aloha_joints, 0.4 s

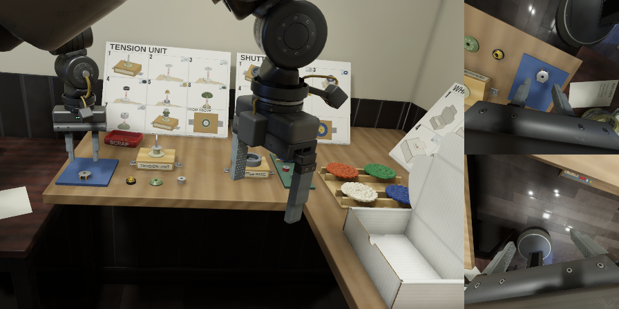R joints 132 21 -128 88 -71 40 151, 566 -238 217, 0 0 -100, 0 -100 0, 110. L joints 118 39 -121 124 -68 11 63, 448 276 64, 0 0 -100, -95 31 0, 42. Torso joints 669. Camera 268 -554 462, 55 73 -41, 82 -56 10
[2.063, 0.685, -2.107, 2.158, -1.190, 0.198, 1.095, 0.39, 2.305, 0.359, -2.234, 1.534, -1.243, 0.690, 2.628, 1.00, 0.669]

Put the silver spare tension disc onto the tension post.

[1.986, 0.673, -2.118, 2.155, -1.164, 0.118, 1.103, 0.39, 2.305, 0.360, -2.233, 1.535, -1.243, 0.690, 2.629, 1.00, 0.669]
